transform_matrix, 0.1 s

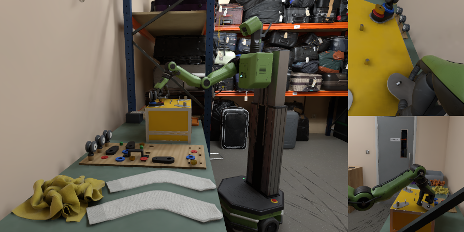R 707 -76 209, -14 -12 -98, 93 34 -17, 29, tips 17 17 108, 16 77 107, 6 45 63, -10 43 56. Base. Camera 1102 1310 391, -32 -93 -20, -95 32 0
matrix: -0.354 0.925 -0.138 0.707 0.933 0.339 -0.122 -0.076 -0.066 -0.172 -0.983 0.209; gripper: 0.029; thumb: 0.017 0.017 0.108; index: 0.016 0.077 0.107; middle: 0.006 0.045 0.063; ring: -0.010 0.043 0.056
base: 0.000 0.000 0.000

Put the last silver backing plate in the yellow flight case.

matrix: -0.355 0.925 -0.138 0.707 0.933 0.340 -0.121 -0.076 -0.065 -0.171 -0.983 0.203; gripper: 0.014; thumb: 0.016 0.021 0.107; index: 0.016 0.073 0.106
